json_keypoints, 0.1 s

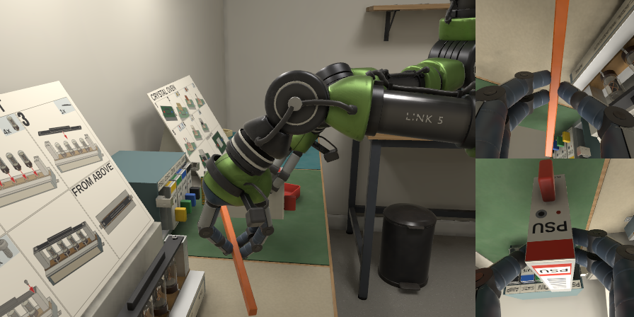R 439 -94 984, 54 2 -84, -1 100 2, 28, tips 0 -24 145, 12 21 145, -12 22 146. L 469 162 982, 9 -24 -97, 94 34 0, 5, tips 0 11 145, 12 -11 146, -12 -11 146. Base. Camera 381 680 1286, 15 -94 -31, -99 -15 -2
{"right": {"points": [374.8, -96.2, 1085.7, 439.2, -118.3, 984.0, 438.9, -70.2, 984.8], "thumb": [0.0, -23.8, 145.3], "index": [11.5, 21.4, 145.4], "middle": [-11.5, 21.6, 145.5]}, "left": {"points": [458.2, 191.0, 1097.5, 480.8, 166.1, 981.6, 457.6, 157.7, 981.6], "thumb": [0.0, 10.9, 144.5], "index": [11.5, -11.1, 145.8], "middle": [-11.5, -10.7, 146.0]}, "base": [0.0, 0.0, 0.000]}

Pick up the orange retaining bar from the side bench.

{"right": {"points": [397.7, -65.9, 1079.3, 462.0, -85.2, 978.5, 462.7, -52.0, 978.0], "thumb": [0.0, 10.2, 129.3], "index": [11.5, -5.6, 133.3], "middle": [-11.5, -8.2, 130.3]}, "left": {"points": [458.5, 190.6, 1097.6, 478.9, 164.8, 981.8, 460.1, 158.0, 981.7], "thumb": [0.0, -1.5, 139.2], "index": [11.5, 0.7, 140.8], "middle": [-11.5, 1.4, 140.8]}, "base": [-0.1, 0.0, 0.000]}
